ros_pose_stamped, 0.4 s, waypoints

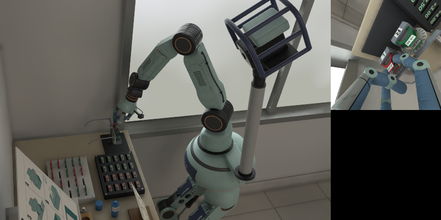R 343 -239 105, 31 1 -95, 95 0 31, 36, tips 0 29 102, 21 12 147, -21 13 147. Base. Camera 751 1260 1383, -31 -74 -60, -95 30 12
pose: {position: {x: 0.3426, y: -0.2385, z: 0.1054}, orientation: {x: 0.698, y: 0.698, z: 0.115, w: 0.107}}
gripper: {position: 0.0356}
thumb: {thumb_x: 0.0000, thumb_y: 0.0286, thumb_z: 0.1023}
index: {index_x: 0.0211, index_y: 0.0121, index_z: 0.1470}
middle: {middle_x: -0.0209, middle_y: 0.0126, middle_z: 0.1465}
base: {forward: 0.0000, left: 0.0000, turn_left: 0.000}

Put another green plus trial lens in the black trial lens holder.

pose: {position: {x: 0.3440, y: -0.2383, z: 0.1473}, orientation: {x: 0.698, y: 0.698, z: 0.115, w: 0.107}}
gripper: {position: 0.0358}
thumb: {thumb_x: 0.0000, thumb_y: 0.0285, thumb_z: 0.1023}
index: {index_x: 0.0215, index_y: 0.0122, index_z: 0.1472}
middle: {middle_x: -0.0213, middle_y: 0.0125, middle_z: 0.1465}
base: {forward: -0.0002, left: -0.0002, turn_left: 0.000}
